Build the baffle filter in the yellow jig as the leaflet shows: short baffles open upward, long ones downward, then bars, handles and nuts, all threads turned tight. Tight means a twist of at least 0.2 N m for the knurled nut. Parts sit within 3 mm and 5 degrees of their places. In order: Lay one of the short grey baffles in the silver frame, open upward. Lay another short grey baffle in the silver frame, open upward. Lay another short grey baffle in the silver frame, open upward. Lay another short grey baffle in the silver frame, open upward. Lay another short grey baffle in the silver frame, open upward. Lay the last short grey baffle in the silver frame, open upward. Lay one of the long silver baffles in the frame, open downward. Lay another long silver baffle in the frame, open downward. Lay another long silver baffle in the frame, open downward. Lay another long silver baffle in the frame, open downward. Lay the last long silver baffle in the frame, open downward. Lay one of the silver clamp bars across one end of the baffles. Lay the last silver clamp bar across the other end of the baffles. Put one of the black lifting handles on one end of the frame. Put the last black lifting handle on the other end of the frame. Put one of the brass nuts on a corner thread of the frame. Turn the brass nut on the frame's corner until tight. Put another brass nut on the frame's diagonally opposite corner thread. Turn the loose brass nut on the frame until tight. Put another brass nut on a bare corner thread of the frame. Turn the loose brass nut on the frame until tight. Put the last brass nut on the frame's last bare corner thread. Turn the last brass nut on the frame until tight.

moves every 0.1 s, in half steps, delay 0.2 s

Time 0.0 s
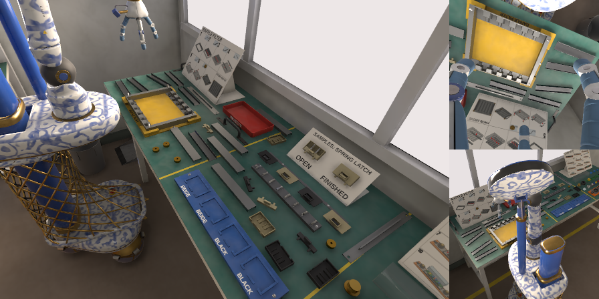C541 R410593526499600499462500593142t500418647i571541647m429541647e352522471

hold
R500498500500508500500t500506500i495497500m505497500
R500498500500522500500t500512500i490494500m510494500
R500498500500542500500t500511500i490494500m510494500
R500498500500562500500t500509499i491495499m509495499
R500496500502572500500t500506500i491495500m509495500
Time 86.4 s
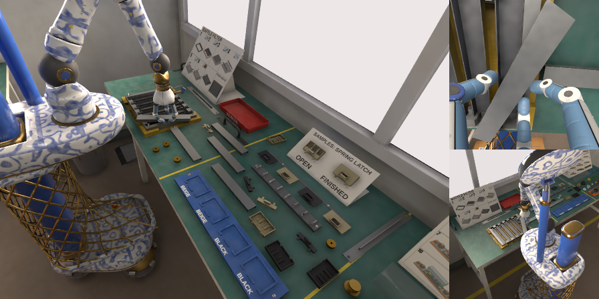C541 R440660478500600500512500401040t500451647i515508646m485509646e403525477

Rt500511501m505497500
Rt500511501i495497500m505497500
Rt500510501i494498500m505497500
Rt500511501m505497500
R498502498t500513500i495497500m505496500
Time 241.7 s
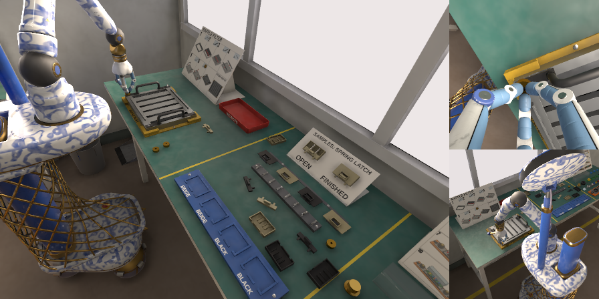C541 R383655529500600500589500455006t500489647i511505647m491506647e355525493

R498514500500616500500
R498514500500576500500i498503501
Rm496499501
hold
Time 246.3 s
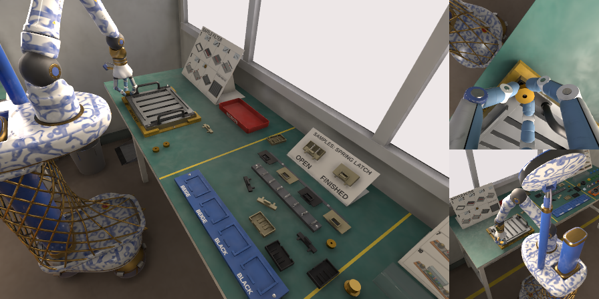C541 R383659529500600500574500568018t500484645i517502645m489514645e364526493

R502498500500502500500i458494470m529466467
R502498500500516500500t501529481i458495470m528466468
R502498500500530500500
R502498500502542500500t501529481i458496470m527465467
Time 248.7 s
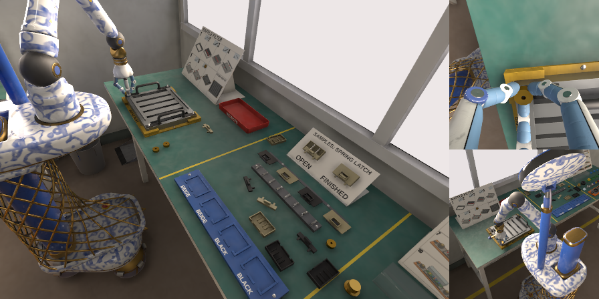C541 R383659530500600500600500495018t500484645i513507645m482510646e357527496

Rt501522487i468495479m531473472
Rt500508496i489497495m511490494
Rt500499500i500501500m500500501
Rt500499500i500501500m498500500
Rt500499500i500502500
Rt500498499i500502499m498499499
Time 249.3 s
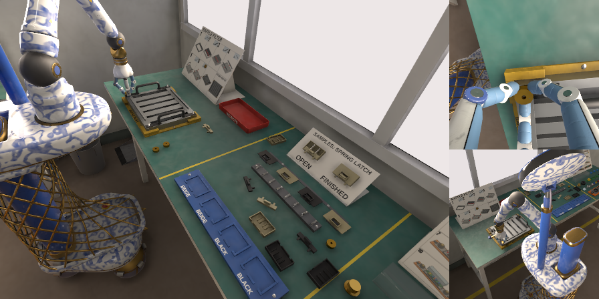C541 R383659530500600500600500494020t500483645i515506645m483512647e357527496

Ri500503499m498500500
Rt500498500m498500500
R502496498t500499500m499500500
R502484498i499501499
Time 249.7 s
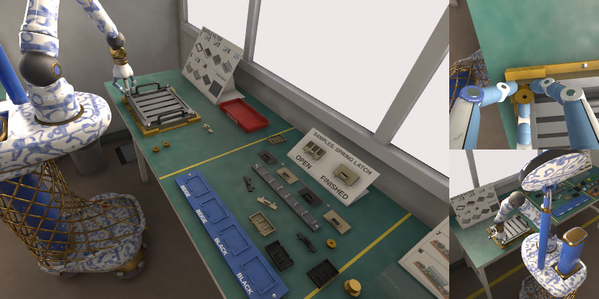C541 R383659530500600500600500494025t500480645i517509645m480511647e357527495

R500468500i498501499
R498456500
R503450495t500499501i502501501
R525456478500494500500t500498502i503501502
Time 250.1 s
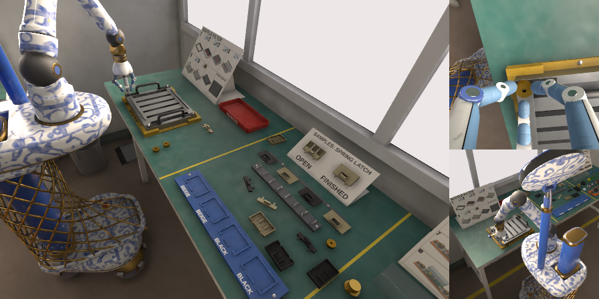C541 R383655529500600500600500493026t500480645i516510644m479511647e356525493

R550466456500490500500t500497501i504501502
R575480434500484498500t500498501
R588492417498480498500m500501500
R593498408498480500500
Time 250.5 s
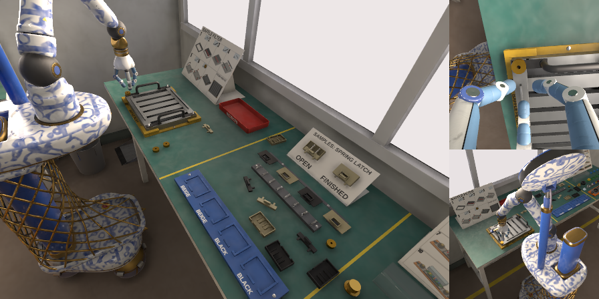C541 R392646521500600501600500500030t500477646i519511646m479511646e360519483

R593500406498480500500
R590500403498478498500
R583500398498478498500t500499500
R572500391498478498500
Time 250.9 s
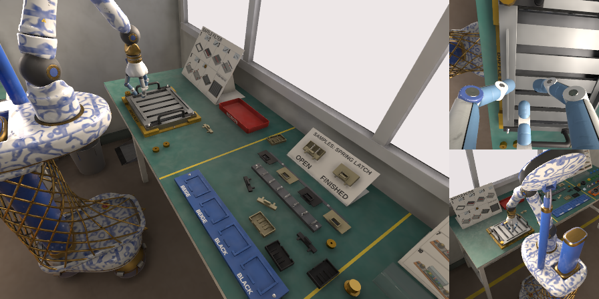C541 R411646502500600500599500516031t500477647i520511646m479512647e371518476

R563500385500480498500
R554500380500480498500e530498461
R545500375498478498500
R535500373496478499500
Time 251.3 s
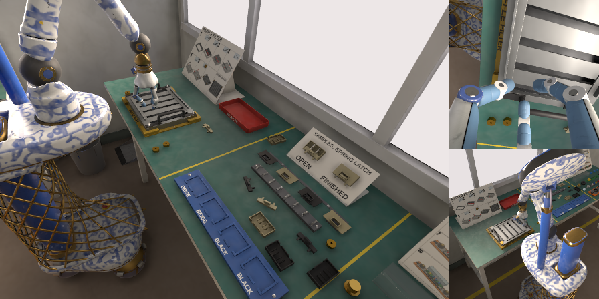C541 R424646481500600501596500529032t500476647i520511646m479512647e377517469

R530500372498480500500
R528510372498480500500
R525522379498480498500
R519548404496484499500
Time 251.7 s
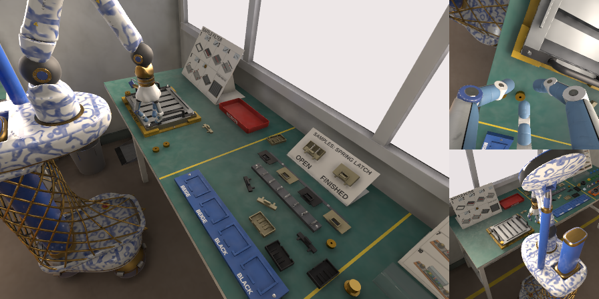C541 R431646455500600501590500543032t500476647i520511646m479512647e383517459

R514568433498488500500
R509566464
R504548485498498498500
R498524498
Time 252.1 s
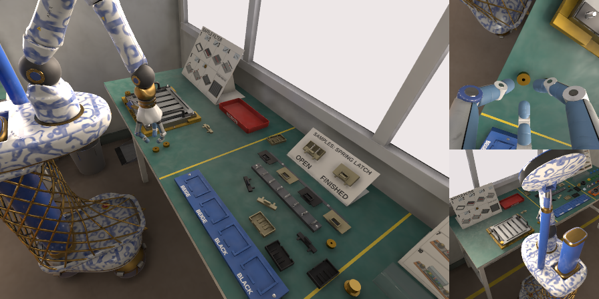C541 R435657437499600501585500553032t500476647i520511646m479512647e396522450

hold
hold
hold
hold
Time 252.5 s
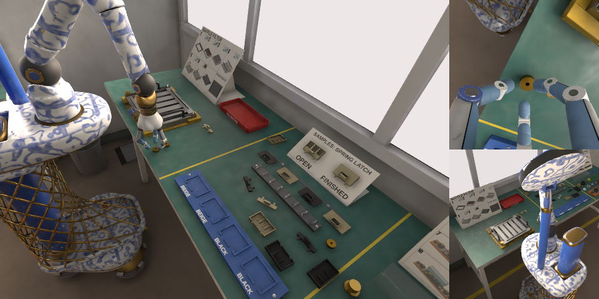C541 R435661436500600500585500553032t500476647i520511646m479512647e402525449

hold
R500500502
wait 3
R501516506
R504532510
R503536508
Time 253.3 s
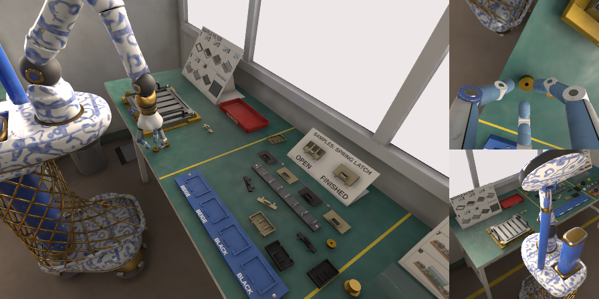C541 R435663437500600500585500553032t500476647i520511646m479512647e403526449

R500530502
R500518500
R500506500
Ri501501500
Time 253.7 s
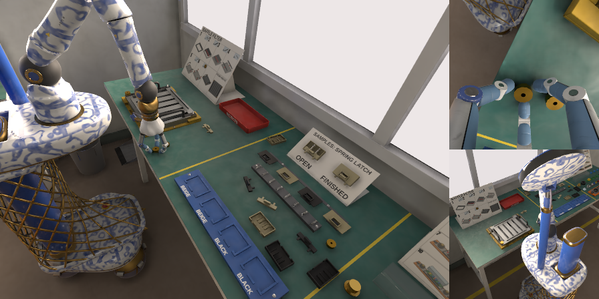C541 R435668438500600500585500553032t500476646i520511646m479512647e407530448

hold
Rt500502500i499499500m502499500
Rt500504500i497498500m504497500
hold
Rt500505500i497498500m504497500
Rt500505500i497498500m504497500
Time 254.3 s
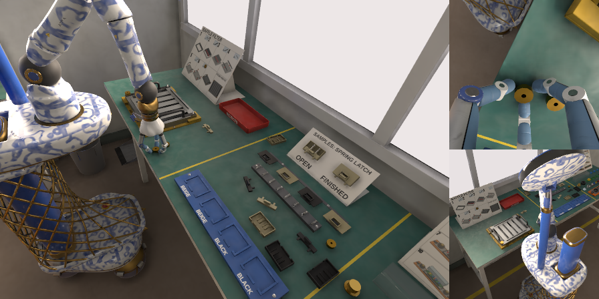C541 R435668437500600500585500553028t500477646i519511646m481511647e407530448

Rt500505500i496498500m505498500
Rt500502499i498499499m503498498
Rt500507497i491496496m510495495
Rt500511494i486492492m515491491
Rt500513494i484491491m516491491
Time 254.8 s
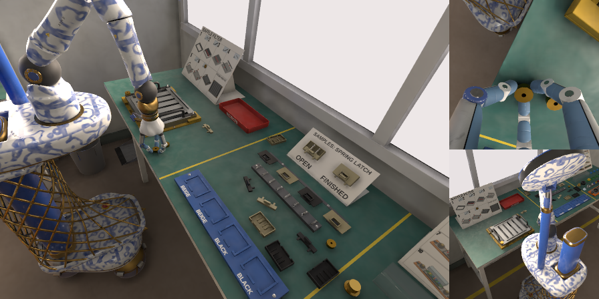C541 R435668437500600500585500553023t500480647i517509647m483509647e407530448

Ri485492492
R500492500t500511495
R500480500
R500470500
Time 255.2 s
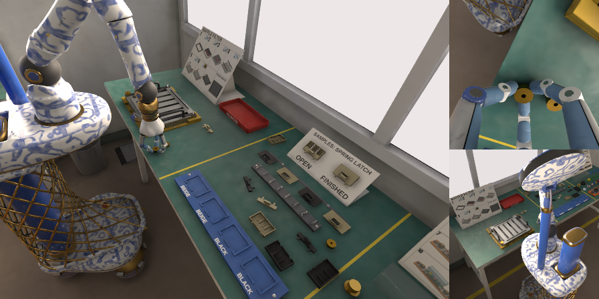C541 R435668438500600500585500553020t500482646i515508646m484509646e407530448

R500462502500498500500
R507440509500492502500
R515420520500482502500
R538420549500456500500
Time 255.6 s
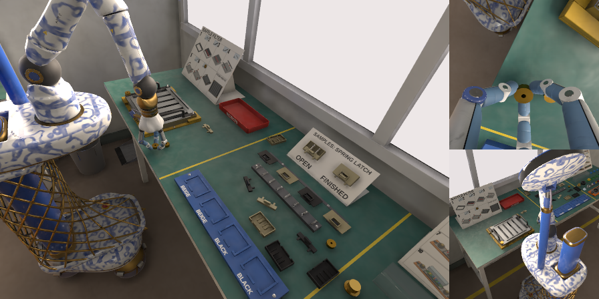C541 R436663438500600500584500553020t500482646i516508646m484509646e403526449

R565436579500428500500
R580464599498410500500
R584486606500404500500e534526533
R582496609500404500500
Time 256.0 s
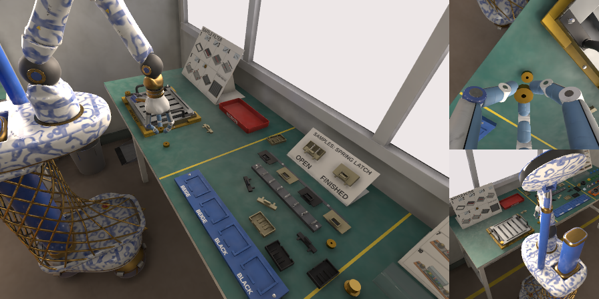C541 R445647450500600500558500582020t500482646i515508646m484509646e395522455

R577500613500404500500
R563502620502402498500
R548502622502404498500
R527508609502418498500
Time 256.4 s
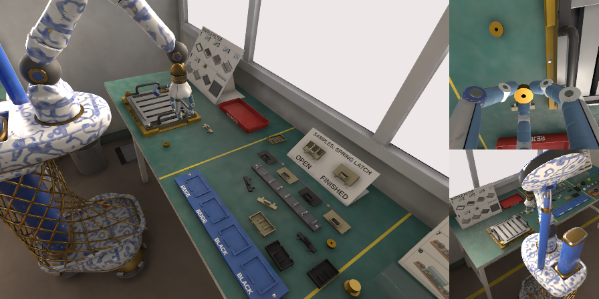C541 R462646473499600499491501600020t500482646i515508646m484509646e404530462

R512520589502438498500
R504532552502464498500
R501538518i485494492m515491491
R500526500
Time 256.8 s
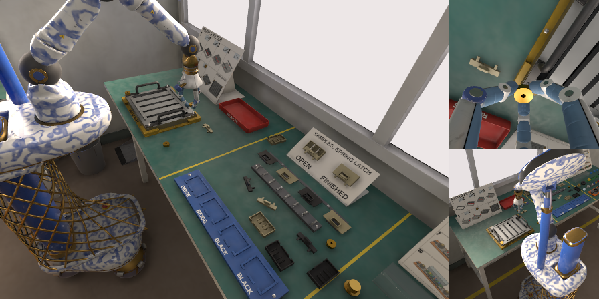C541 R467649494500600500441500581020t500482646i515508646m484509646e409536467

R500510498
hold
hold
R498506502
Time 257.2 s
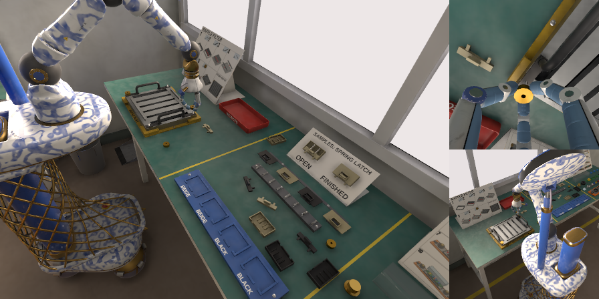C541 R467653494500600500439500579020t500482646i515509645m484509646e411538468

R497514505
R497514505
R498510502
R500506500
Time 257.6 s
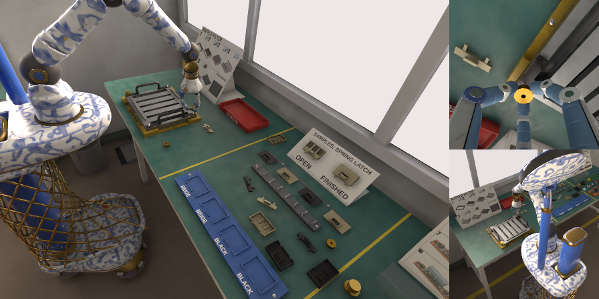C541 R467655495500600500439500580020t500482646i515509645m484509646e411539468

R500504498
R500504498
R500506498
R500508500
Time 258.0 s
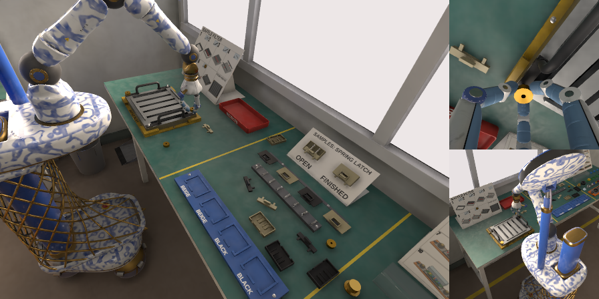C541 R466657495500600500439500580020t500482646i515509645m484509646e412540469

R498508500
R498508500
R498506500500508500500
R498506502500550502500i487493493m517492492
